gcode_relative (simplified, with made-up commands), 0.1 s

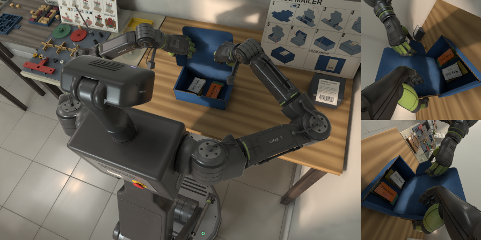R 507 -137 1070, 43 -9 -90, 19 98 -1, 47, tips 14 14 124, 21 76 125, 4 77 124, -13 77 121, -27 78 109. L 500 61 1069, 42 13 -90, -27 96 2, 39, tips 15 -21 123, 21 -72 124, 4 -77 124, -12 -77 122, -27 -79 109. Base. Camera -160 -318 1866, 40 29 -87, 37 -92 -14

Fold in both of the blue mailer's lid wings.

T1 G91 G1 X0.1 Y5.8 Z0.0 A0.1 B0.0 C-1.2 S0.0
T1 M100 (thumb) 0.8 3.9 -2.0
T1 M100 (index) -0.2 -2.6 -0.3
T1 M100 (middle) 0.0 -1.1 -0.8
T2 G91 G1 X-0.7 Y-5.9 Z0.4 A0.2 B-0.4 C1.5 S0.0
T2 M100 (thumb) -0.5 4.4 3.5
T2 M100 (index) 0.0 -3.2 1.8
T2 M100 (middle) 0.0 -1.5 1.3
